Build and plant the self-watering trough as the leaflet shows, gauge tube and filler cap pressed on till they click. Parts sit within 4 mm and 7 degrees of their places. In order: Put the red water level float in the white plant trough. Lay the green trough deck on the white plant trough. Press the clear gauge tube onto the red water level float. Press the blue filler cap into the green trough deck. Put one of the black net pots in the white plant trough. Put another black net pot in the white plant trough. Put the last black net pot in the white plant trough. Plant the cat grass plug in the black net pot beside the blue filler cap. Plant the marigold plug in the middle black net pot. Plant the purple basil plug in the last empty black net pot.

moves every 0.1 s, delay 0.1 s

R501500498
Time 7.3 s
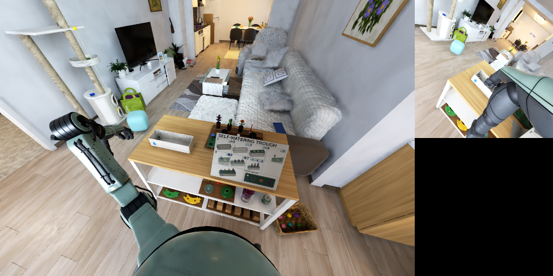C544 R395623361500600499499501600115t519487648i527625649m505626650r484626645e442631290

Rm500498500
Ri497500500m500477498r500488501
Ri495500500m501448482r500451492
Ri493500499m502435455r502430465
Rm502452449r503439437
Rm502479463r504471444
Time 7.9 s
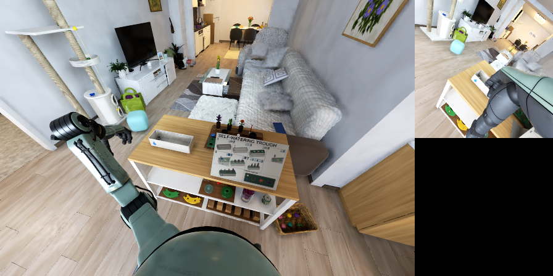C544 R395623361500600499499501600087t519487648i521622649m506563620r483564625e441631290

Rm501495485
Rm501498492r500500491
Ri499500500m500500494
R500500499t500503501i500497500m500500496
R500499499t500507501i500494500
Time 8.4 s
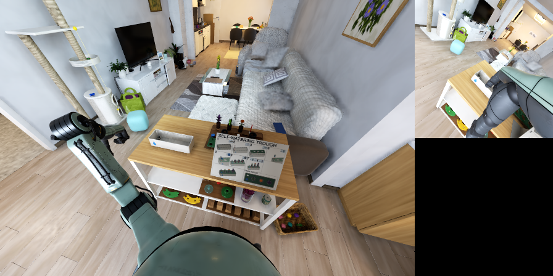C544 R395623361500600499499501600080t520487647i520620650m508552591r487548580e441631290

Rt500510501i500491500
Rt500511501i500491500
Rt500510500i500490500
R500500498t500511500i500489500
Rt500510500i500489500
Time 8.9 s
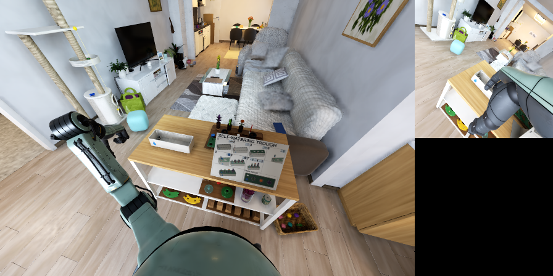C544 R395623361500600499499501600058t520502649i520606650m508553590r487548580e441630290

Rt500510500i500489500
Rt500510500i500489500
R500500497t500509500i500489500
Rt500509500i500489500
Rt500510500i501489500
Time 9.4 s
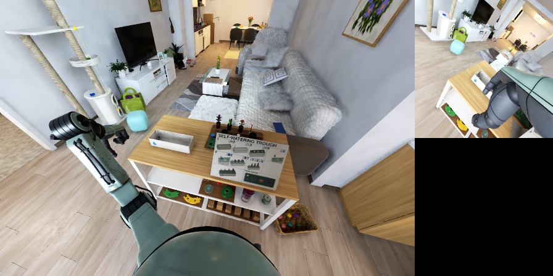C544 R395623360500600499499501600037t520516649i520590650m508553590r487548580e441630290

Rt500510500i501489500
Rt500510500i501494500
Rt500511500i500494500
R501498499t500507500i500499500
R500491499t500507498i501489498m500500499r500500498e504488508
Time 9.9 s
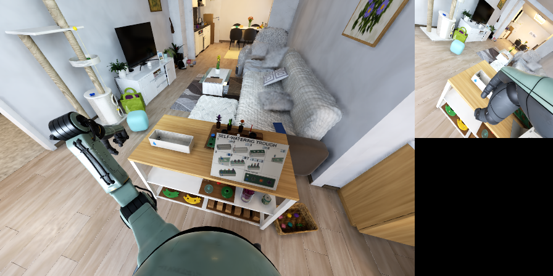C544 R395623360500600499499501600016t520530649i521577650m508552590r487548580e441630290

R500483498t500501500i500499500m500500499r500500499e504479507
R500479498t500503500m499500500e504475507
R501480498t500508498i501495498m500500499r500500499e504476508
R500484499t500502500i500502500m500500501r500500501e504480508
R500492499e504487508
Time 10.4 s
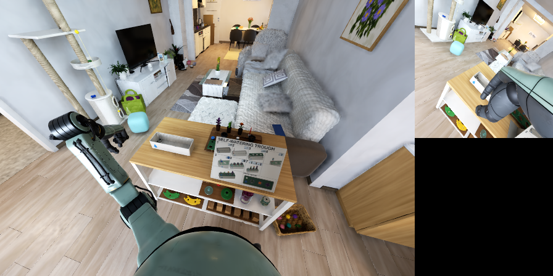C544 R395622360500600499499501600002t520540648i522570649m508553589r487548579e441630290

Rm500500501
hold
hold
hold
hold
B501500503
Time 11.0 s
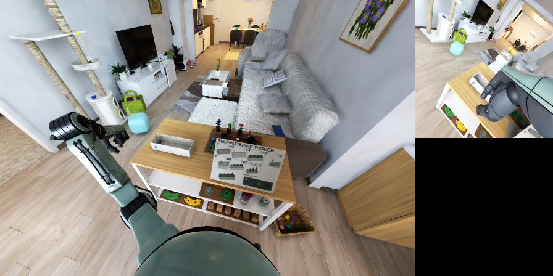C544 R395623360500600499499501600007t520537649i521575650m508553590r487548580e441631289

B504500510
B507500519
B511500527
R498501498 B514500535
B517501543
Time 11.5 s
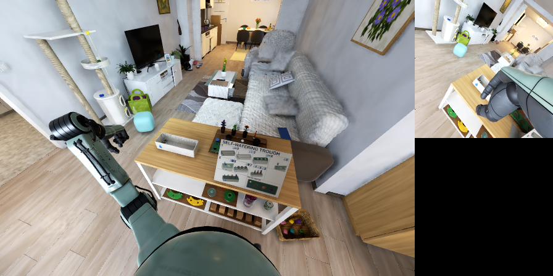C544 R395623360499600499499501600007t520537649i521575650m508553590r487548580e440631289

B519501549
B520501551
B522501557
R500499498 B524501562
R499500498 B526502565
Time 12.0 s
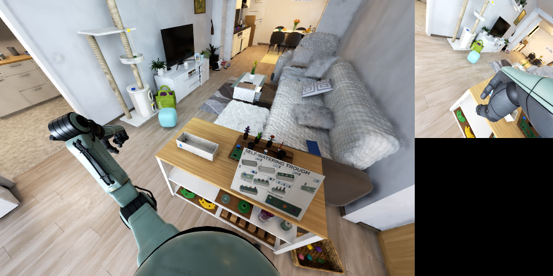C544 R395623360500600499499501600007t520537649i521575650m508553590r487548580e439631289

B527502566
B526502563
B525502560
B523502558
B522502554
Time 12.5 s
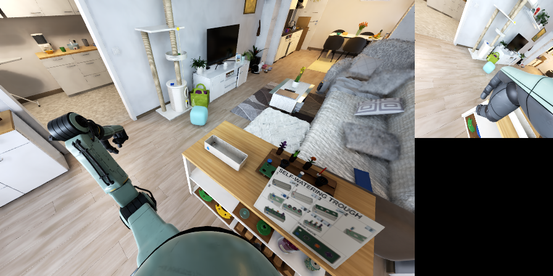C544 R394623360500600499499501600007t520537649i521575650m508553590r487548580e441630289

B520502549
B518501543
R501500499 B515501536
B512501530
B508501522
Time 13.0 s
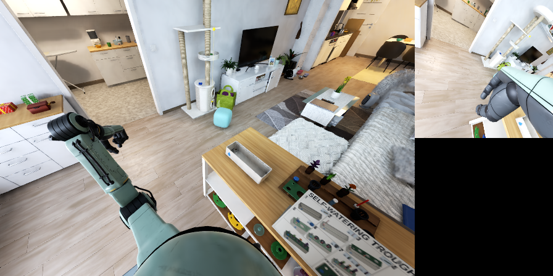C544 R395623360500600499499501600007t520537649i521575650m508553590r487548580e441630289

R500500498 B505501514
R501500499 B502501505
B502501497
B504501488
B507501479
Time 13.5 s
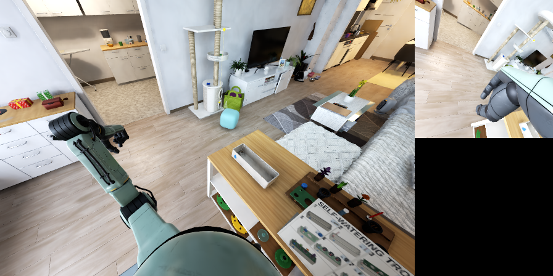C544 R395623360500600500499500600007t520537649i521575650m508553590r487548580e442631291

R501501500 B510501470
B513500462
R501501500 B516500454
B518500447
B520500441
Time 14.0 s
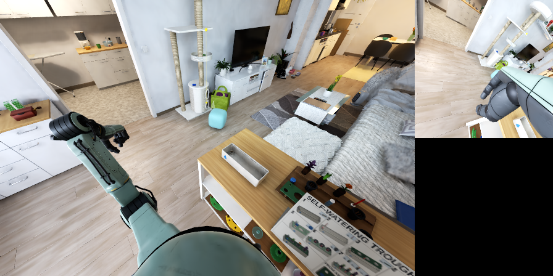C544 R395623361500600500499500600007t520537649i521575650m508553590r487548580e441631290

B522499436
R501500499 B523499432
B524499430
B524498428
B524498427
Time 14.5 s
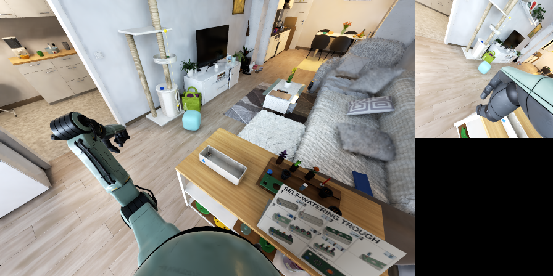C544 R396623361500600499499501600007t520537649i521575650m508553590r487548580e442631290

B524498430
B523498433
B522498436
B520498443
B518499448
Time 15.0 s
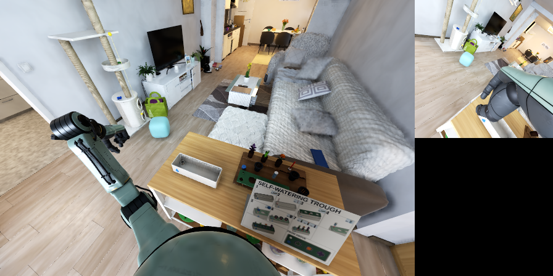C544 R396623360500600499499501600007t520537649i521575650m508553590r487548580e443631291

R499500497 B516499455
R499500497 B514499462
B512499469
B509499478
R499500497 B505499487
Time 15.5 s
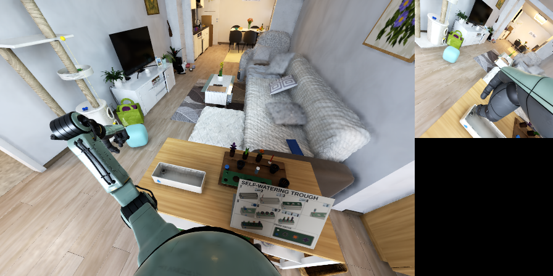C544 R395623360500600499499501600007t520537649i521575650m508553590r487548580e441631289

R498500496
hold
hold
hold
hold
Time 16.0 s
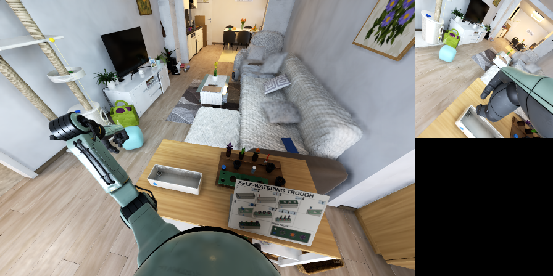C544 R395623360500600499499501600007t520537649i521575650m508553590r487548580e441631290

R507504499 B500500500
R514509499500501500500
R525516500501503500500
R536521501501504500500
R544523501500504500500
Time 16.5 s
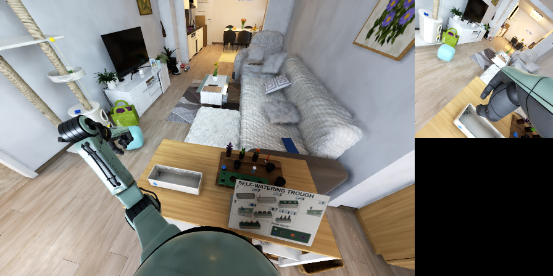C544 R403628361499600500502500600007t520537649i521575650m508553590r487548580e449638288

R548523502500505500500
R549521503500505500500
R550518504499505499500
R551515506499505499500
R552513508500505499500
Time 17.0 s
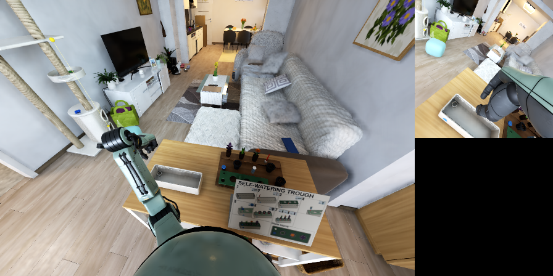C544 R427638363499600500510500599007t520537649i521575650m508553590r487548580e463648286

R551512509500505499500
R551511510500505499500
R551510511500505499500
R551509512500505500500
R552510512500505500500
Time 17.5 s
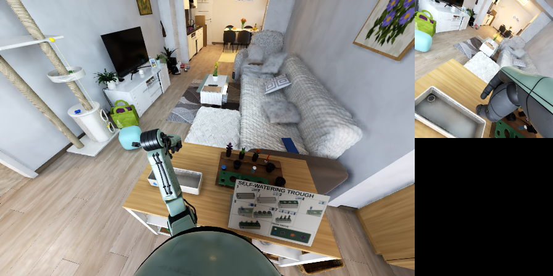C544 R459645370499600499520501598007t520537649i521575650m508553590r487548580e481654286

R552510513500504499500
R551510513501504499500
R550511512501505499500
R550511512500505499500
R551511513500505500500
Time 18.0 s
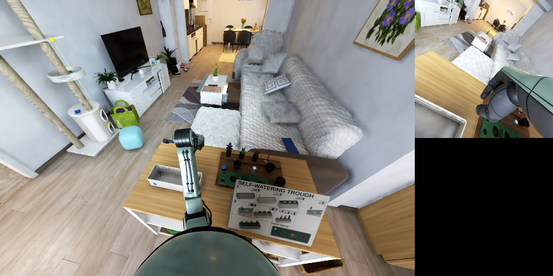C544 R488651378499600499529501596007t520537649i521575650m508553590r487548580e495656287

R551511513501505500500
R551511513501504499500
R551511513501504499500
R550510513501505499500
R550510513501505499500
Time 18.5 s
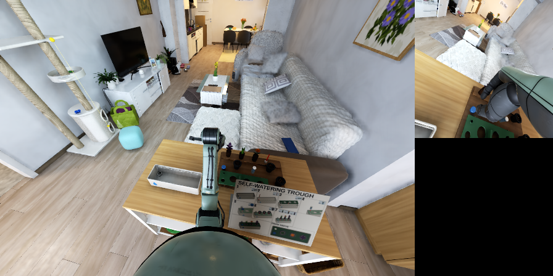C544 R513657385499600499536501593007t520537649i521575650m508553590r487548580e504655288

R551509513501504500500
R551509513501504500500
R552508512501504499500
R551507512501504499500
R551506512501505499500
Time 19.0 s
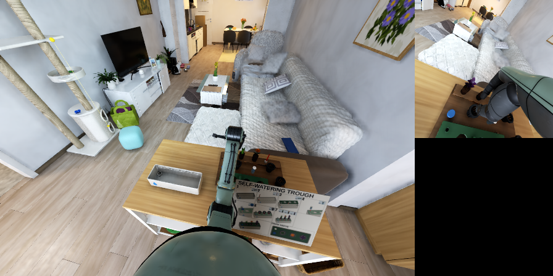C544 R545662394499600499544501590007t520537649i521575650m508553590r487548580e518651293

R551507512501504499500
R551508512501504499500
R551508511501504499500
R551509510501504499500
R551511510501504499500
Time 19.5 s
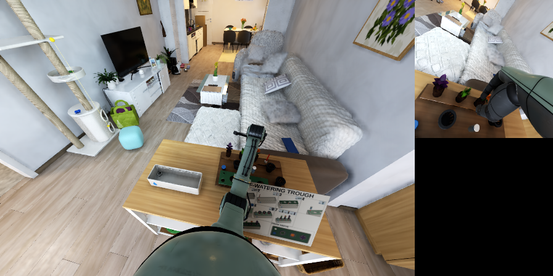C544 R574667401499600499551502586007t520537649i521575650m508553590r487548580e532643299

R550513510501504499500
R547515508501504499500
R544517507502504499500
R538517506502503499500
R532517504501503499500
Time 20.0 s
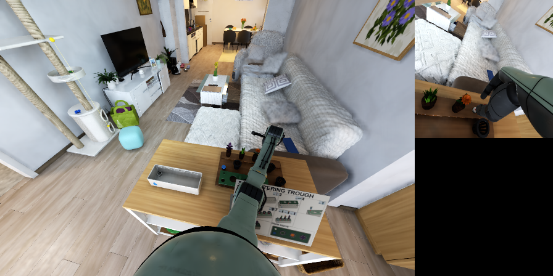C544 R601676407498600499557502582007t520537649i521575650m508553590r487548580e545631304

R525516502501503499500
R516514500
R506510500
R500504499
R498500498500501499500
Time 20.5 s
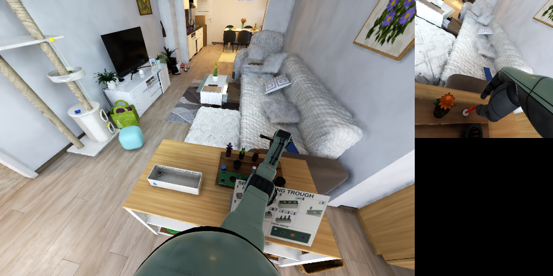C544 R611683408498600500559501581007t520537649i521575650m508553590r487548580e549625306

hold
hold
hold
hold
R499499498
hold
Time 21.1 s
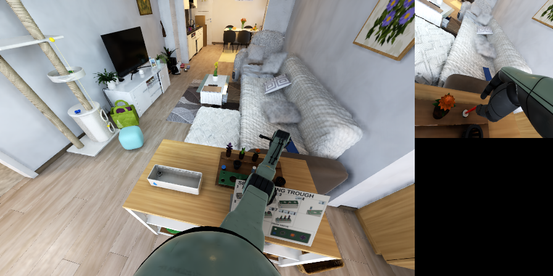C544 R611683409499600499560501580007t520537649i521575650m508553590r487548580e549625307

hold
hold
R498504494
R497511492
R498518492
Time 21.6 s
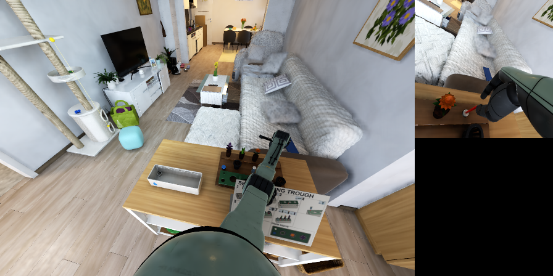C544 R611686408499600499560501580007t520537649i521575650m508553590r487548580e549626306

R499522494
R498519495
R498512496
R498505496501500499500
hold
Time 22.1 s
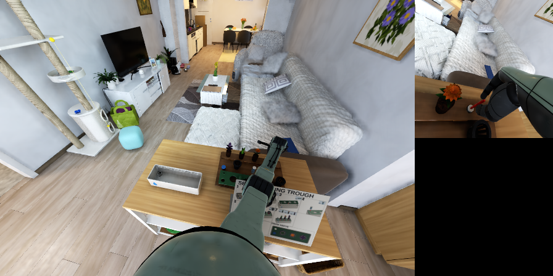C544 R611694407499600499560501580007t520537649i521575650m508553590r487548580e549626306

hold
hold
Rt500502500i500499500
R499500496t500505500i500496500
Rt500505500
Rt500505500i500496500
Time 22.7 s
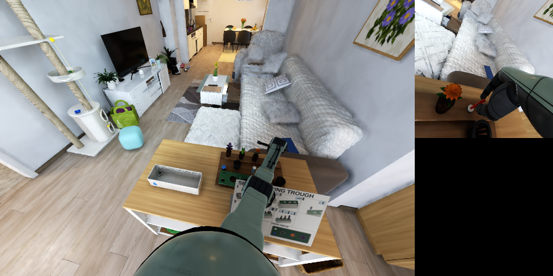C544 R611695407500600500560500580003t520540649i521573650m508553590r487548580e548627305

Rt500505500i501496500
Rt500504500i501496500
Rt500505500i501496500
Rt500501499i500499499
Rt500503499i500497499m500500497r500500498
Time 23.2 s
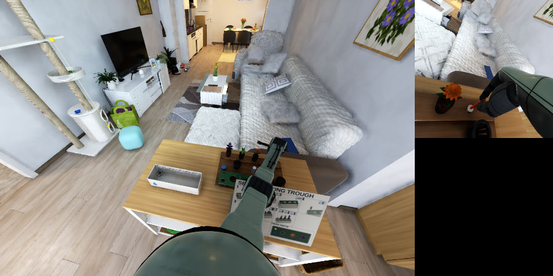C544 R611694407500600500560500580000t520545649i522568651m508553590r487548580e548627305

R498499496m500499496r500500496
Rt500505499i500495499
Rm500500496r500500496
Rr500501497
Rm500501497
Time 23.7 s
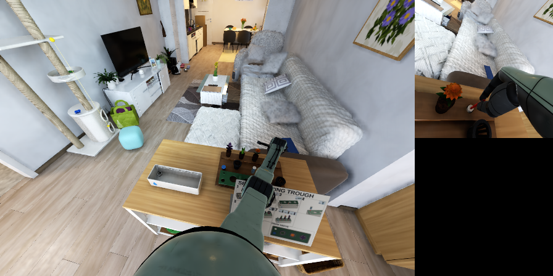C544 R611694407500600500560500580000t519546649i522568650m508552584r487549574e548627305

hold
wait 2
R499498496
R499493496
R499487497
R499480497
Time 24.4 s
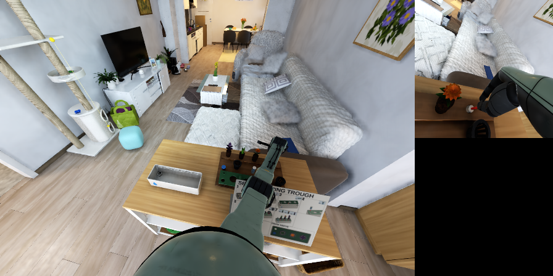C544 R611692407500600500560500580000t520548648i522565649m508553583r487549574e548628305

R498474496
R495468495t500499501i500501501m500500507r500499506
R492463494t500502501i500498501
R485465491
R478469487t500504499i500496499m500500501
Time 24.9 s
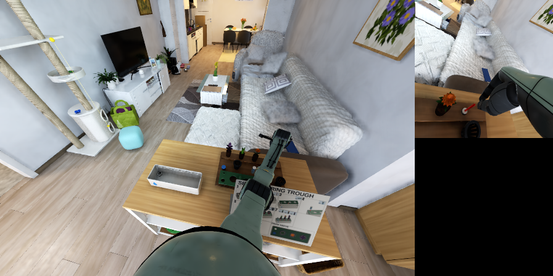C544 R608674405500600501560499580000t519548649i522565651m508553589r487548579e546632303

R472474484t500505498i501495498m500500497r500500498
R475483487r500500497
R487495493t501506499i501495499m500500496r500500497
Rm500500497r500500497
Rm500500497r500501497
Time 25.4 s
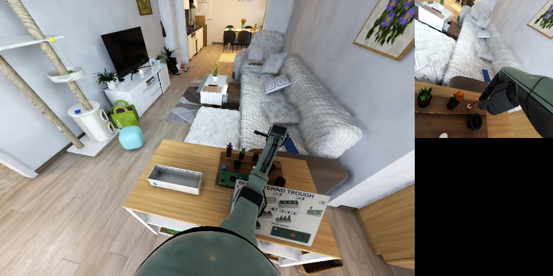C544 R599667400500600500560499580000t519550649i522565651m508553585r487549576e541638300

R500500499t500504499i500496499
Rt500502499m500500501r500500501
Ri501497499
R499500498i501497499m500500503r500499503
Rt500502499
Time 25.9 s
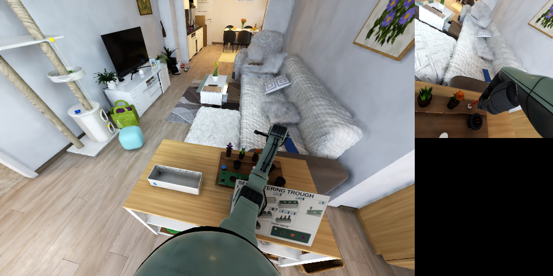C544 R599667400500600500560500580000t519548650i522563651m508553585r487549576e541637300

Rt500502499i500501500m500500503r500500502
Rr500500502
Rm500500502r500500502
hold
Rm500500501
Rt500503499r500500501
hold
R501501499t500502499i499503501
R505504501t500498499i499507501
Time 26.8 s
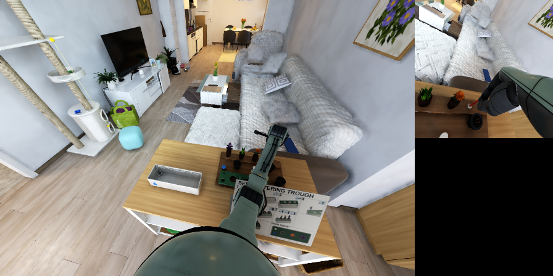C544 R598667400500600500560500580000t519546650i523561650m508553589r487548580e541637300

R511509504t500493499i498513501
R518517508t500490499i498515501
R522523510t500492500i498513500
R521526509t500496500i499504499
R516525507
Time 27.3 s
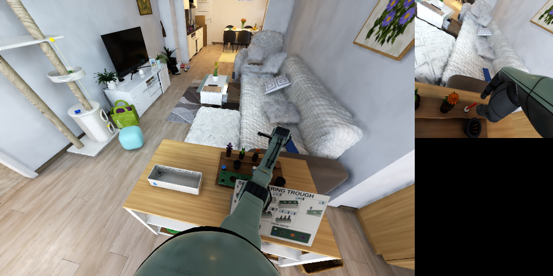C544 R607675405499600499560501580009t519537648i521577651m508553589r487548580e545632303

R508519502
R502512498
R500505497t500501500
hold
hold
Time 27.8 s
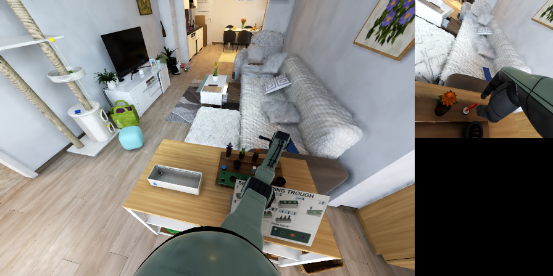C544 R611683407500600500560500580008t519537648i521575651m508553589r487548580e548628305

R500505498
R500512499
R500518498
R500521497
R499518496
